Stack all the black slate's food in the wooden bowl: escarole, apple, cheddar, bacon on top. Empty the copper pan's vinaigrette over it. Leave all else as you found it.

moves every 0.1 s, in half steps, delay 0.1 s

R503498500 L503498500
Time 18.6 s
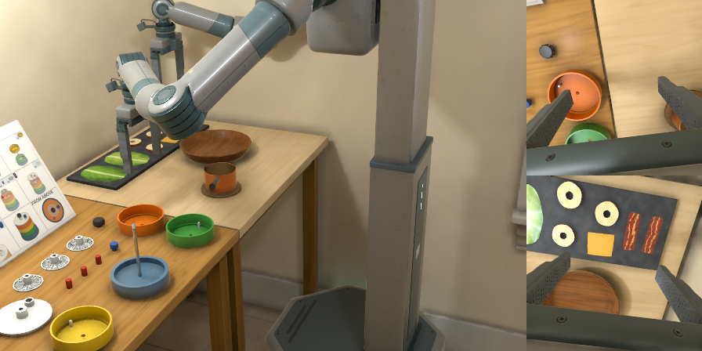C525 R414672801500600500541500591128e497627804 L412685671500600500541500591128e451621595

L514498492
L533496477
L558496457
L582496440
L598496428
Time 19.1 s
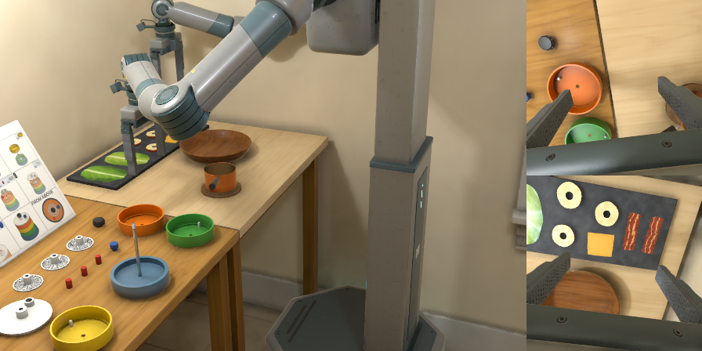C525 R414673801500600500541500591128e497627804 L418685666500600500541500591128e455619588

L608496421
L610496420500500500500
L610496417
L610496417
L612496416
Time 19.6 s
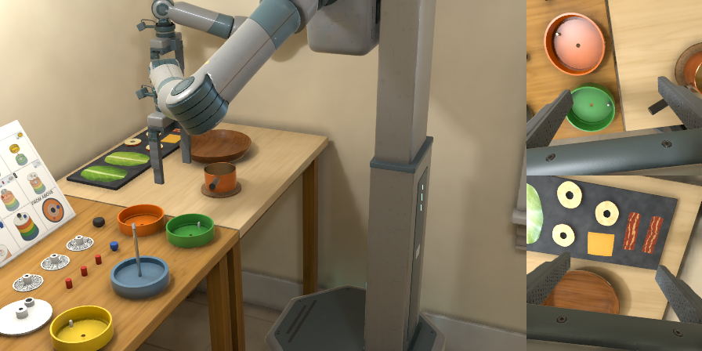C525 R414672801500600500541500591128e497627804 L439684650499600500541500591128e467607569

L610496420
L607496422
L593496434
L577496446
L552496463
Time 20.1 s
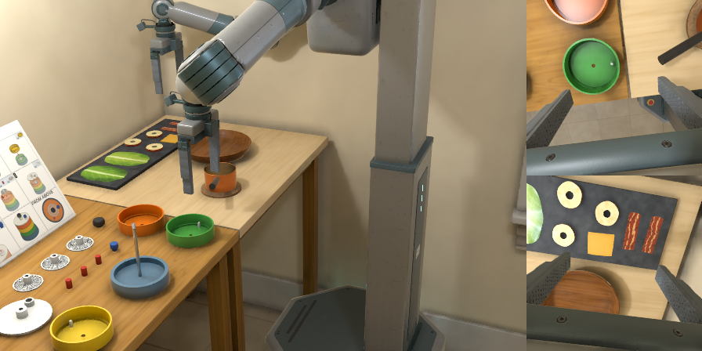C525 R414672801500600500541500591128e497627804 L458684635499600500541500591128e474586557

hold
hold
L506498498
hold
hold
hold
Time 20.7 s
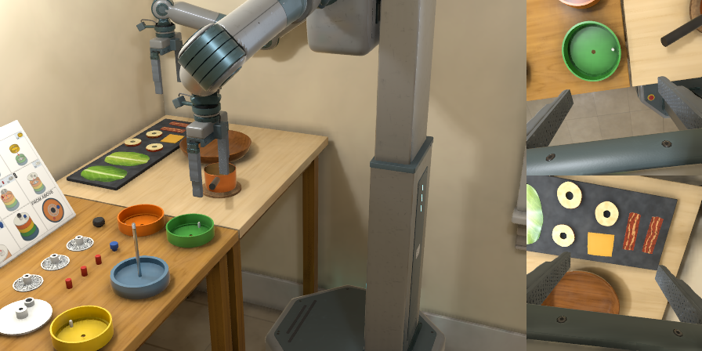C525 R414672801500600500541500591128e497627804 L462684632500600500541500591128e475582556

hold
L504496502
L506496501
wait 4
B500500503
B499501509
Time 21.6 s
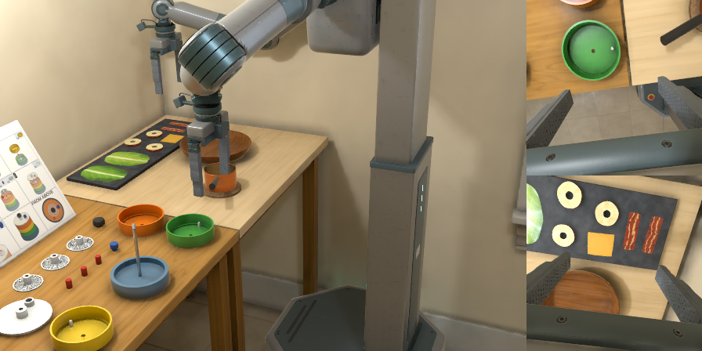C525 R414672801500600500541500591128e496627804 L462684632500600500541500591128e475581556

B498503518
B498504528
B497505538
B496506547
B495507554
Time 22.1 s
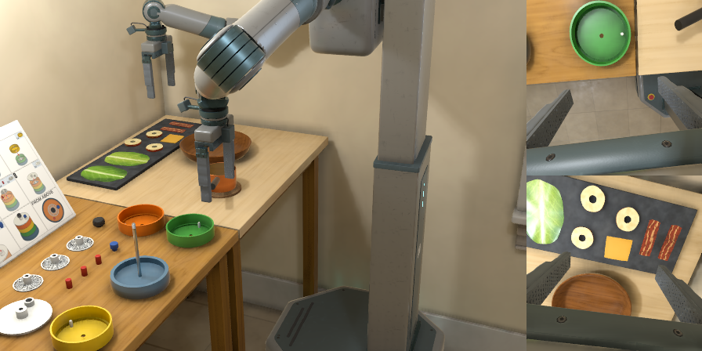C525 R406673784500600500532500595128e486627793 L469684621500600500532500595128e492581544

B495508561
B494509568
B493510574
B493510578
B492511581
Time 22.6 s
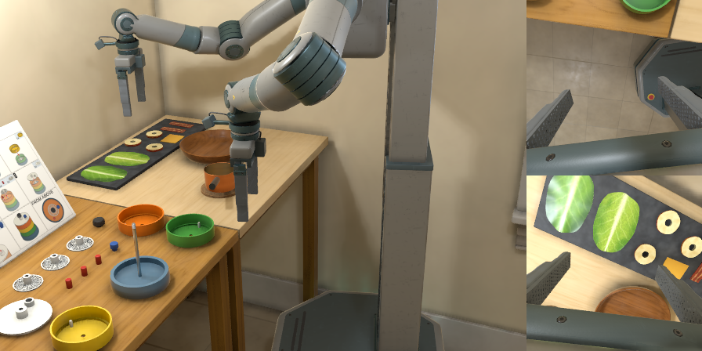C525 R391673739500600500509500600128e466627765 L491684595500600500508500600128e534581526

B492511584
B492511585
B492510585
B492511584
B493511582
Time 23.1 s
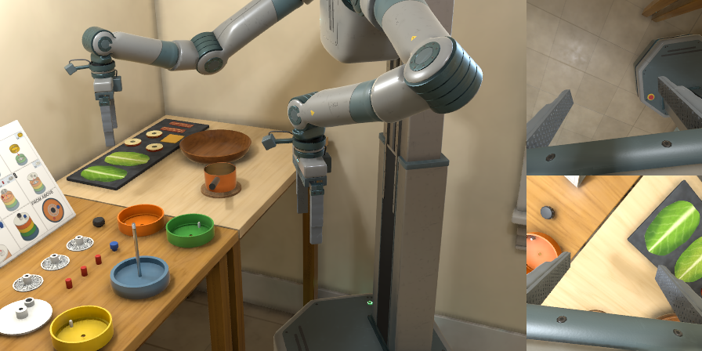C525 R389673678500600500478500598128e452627726 L527684571500600500478500598128e589581518

B493510578
B493509573
B494509568
B495508562
B495507555
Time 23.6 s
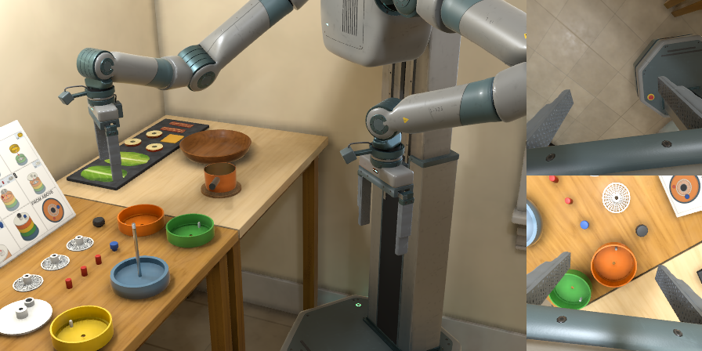C525 R403672622500600500451500587128e450627690 L567684560500600500451500587128e636581525

B496506546
B497505538
B498504529
B498503519
B499501509
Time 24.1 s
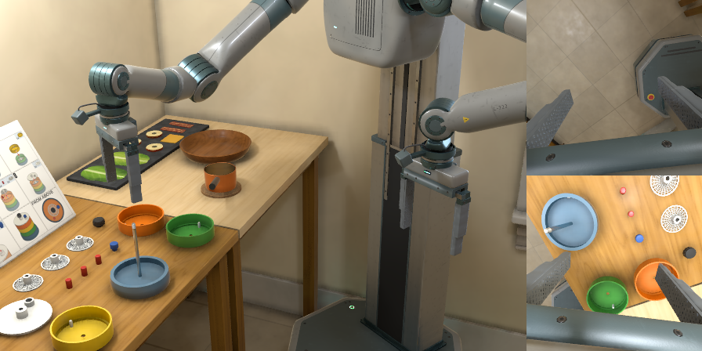C525 R414672600500600501441500581128e453627673 L584684558500600500441500580128e658581532

hold
hold
hold
hold
hold
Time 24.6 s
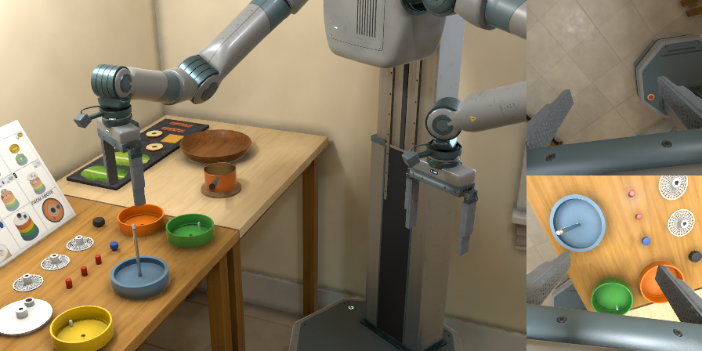C525 R415673599500600500440500580128e453627672 L585684559500600500440500580128e659581533

hold
hold
hold
hold
hold
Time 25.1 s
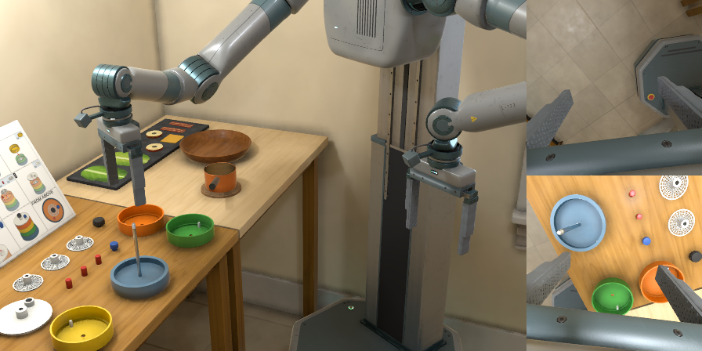C525 R415673599500600500440500580128e453627672 L585684559500600500440500580128e659581533

R500496500496500501500
R498492494491498501500e508506497
R496488488487498502500e513514498
R493484483481496504500e519520496
R487478482477496506500e523526498
R478474483471496508500e528532502
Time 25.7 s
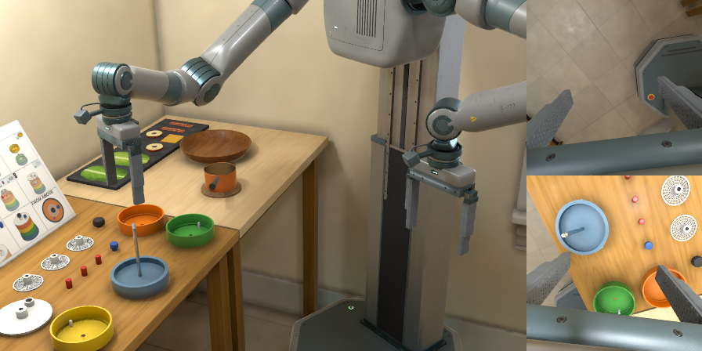C525 R414671596499600493439505579128e455630673 L586684559500600500440500580128e659581533

R469470490468500510500e535540505
R457468501466502514500e540546508
R447468518466506517500e546550509
R433470537466510521500e551552513
R422474563467516523500e555554515
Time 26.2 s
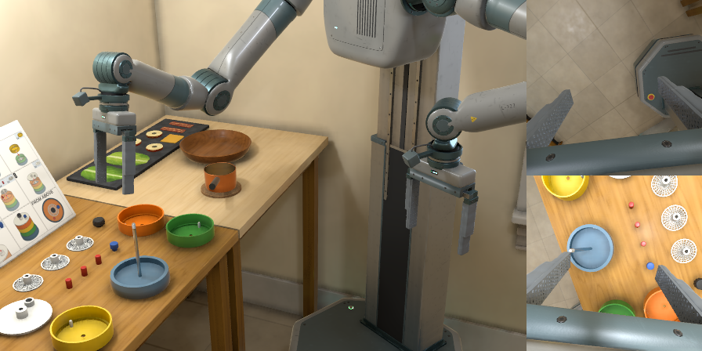C525 R407665595491595471438517577128e463639674 L586684559500600500440500580128e659581533

R414480590471522525500e559556517
R409490621477526526500e563556519
R410500649484530526500e565554520
R417510677491534526500e567552521
R427522698498538526500e568550523
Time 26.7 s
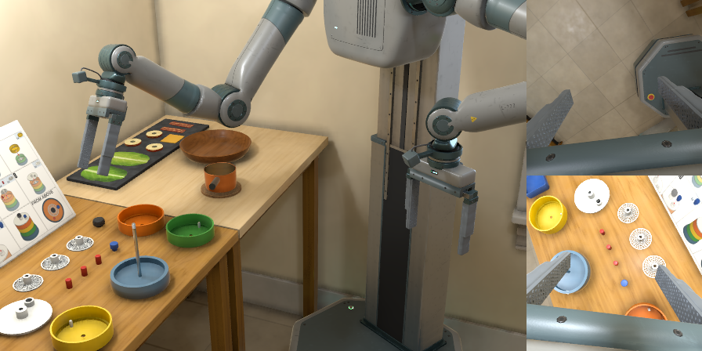C525 R389663618468585458448521583128e475650679 L586684559500600500440500580128e659581533

R440530714505540524500e569548525
R458536721509540520500e566544524
R475538721514538517500e562538522
R491540712516536513500e558534520
R502536697518532512500e552528517
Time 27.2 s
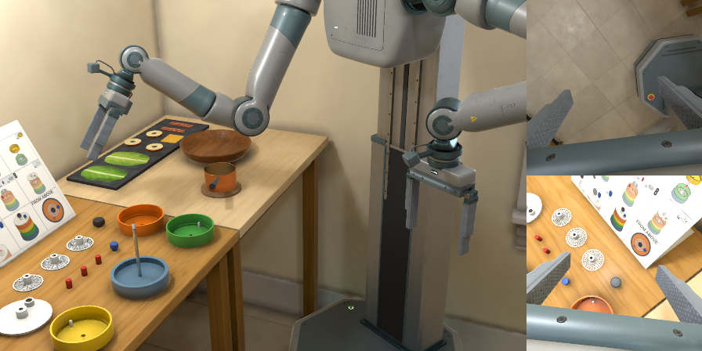C525 R381669656450581471466513593128e488659684 L586684559500600500440500580128e659581533

R510532674517528507500e545522515
R516526643516522506500e535518512
R516518609512516504500e526512509
R512512572510512503500
hold
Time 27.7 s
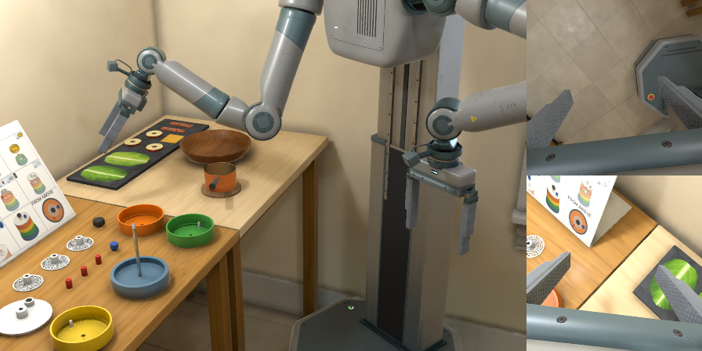C525 R383674686442581488481502598128e495662686 L586684559500600500440500580128e659581533

hold
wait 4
R501498504
hold
hold
R499498506
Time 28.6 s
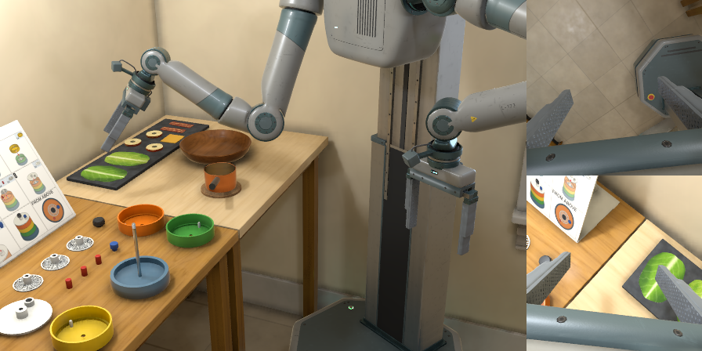C525 R383675689442581491484500599128e496663687 L586684559500600500440500580128e658581533

R493500515500504497500
R484500533500508497500e478490493
R470502558502516496500e466484490
R460506585505524494500e454476483
R452510609507534493500e440470484
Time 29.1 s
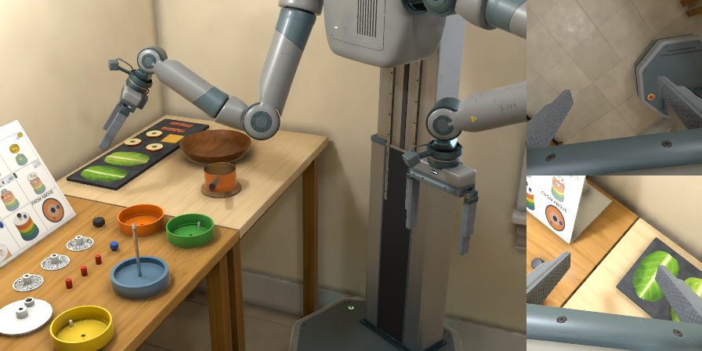C525 R380675696443582495491499600128e491661686 L586684559500600500440500580128e659581533

R449514629507540490500e426460479
R453520641507544485500e416452478
R460526648505548482500e407442475
R471532646504548478500e399432476
R483540635500548473500e397422475
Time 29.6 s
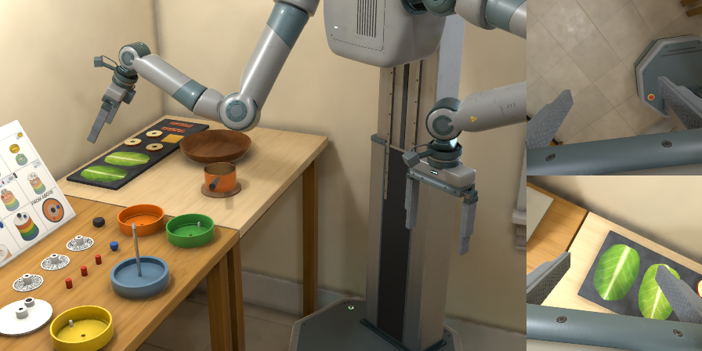C525 R371679722452587514519495598128e475652682 L585684559500600500440500580128e659581533

R495548614498544470500e397414475
R505552590494540467500e398406477
R512556558490534465500e403400480
R514554527486526466500e408398484
R512550496484518467500e415396487
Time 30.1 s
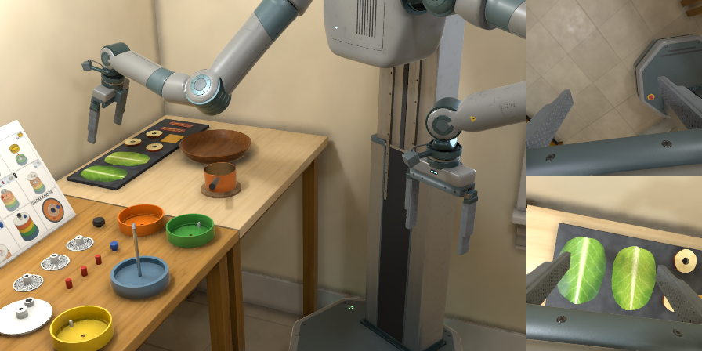C525 R371690739477595519542493590128e456634678 L585684559500600500440500580128e659581533

R509542471482512471500e423398488
R503532452482506474500e431402492
R498524438481500477500e441408496
R494514433482496481500e450418499
R492506433484494484500e458428500
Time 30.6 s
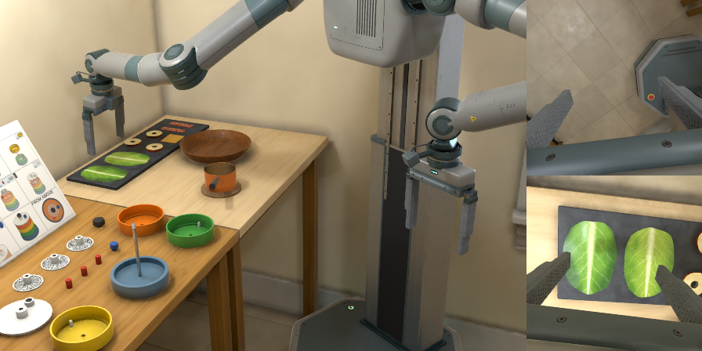C525 R371697730495600507545496589128e442615676 L585684559500600500440500580128e659581533

R489500439488494489500e467438499
R491496453490494493500e474452501
R494496467492496496500
R497496482
hold
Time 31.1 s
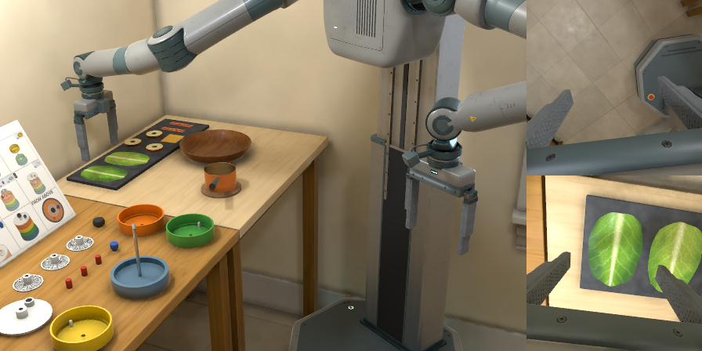C525 R369697721500600500542500591128e438606676 L585684559500600500440500580128e659581533

hold
hold
R502518503500500500460
R503540505500500500460
R506566508500500500460
R504578509498502501460
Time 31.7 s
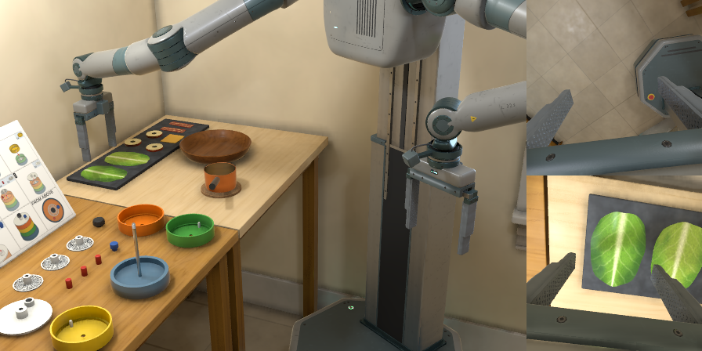C525 R369700721500600500542500591088e438609678 L585684559500600500440500580128e659581533

R504572509498502501460
R503560508498500501471
R502536503
R501518502500500500500
hold
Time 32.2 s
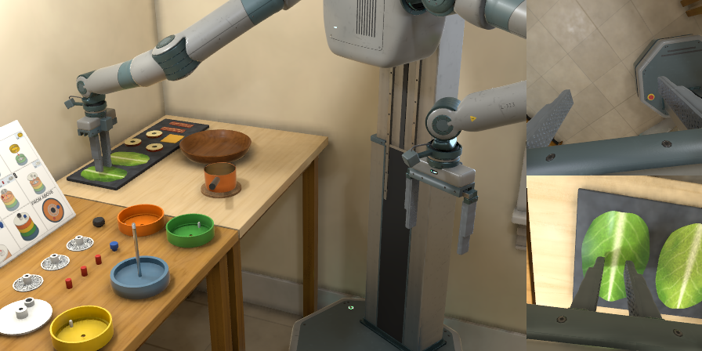C525 R370712722500600500542500591030e439615683 L585684559500600500440500580128e659581533

hold
hold
hold
R501502502
R501506502
R503510500
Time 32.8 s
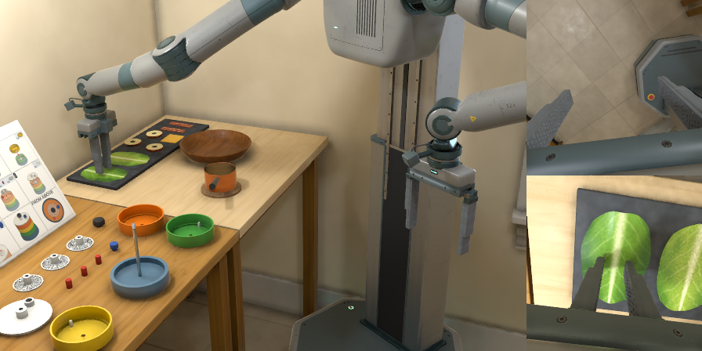C525 R370713722500600500542500591030e439615684 L585684559500600500440500580128e659581533

R503512500
R503512500
R501512502
R501512502
R501512502
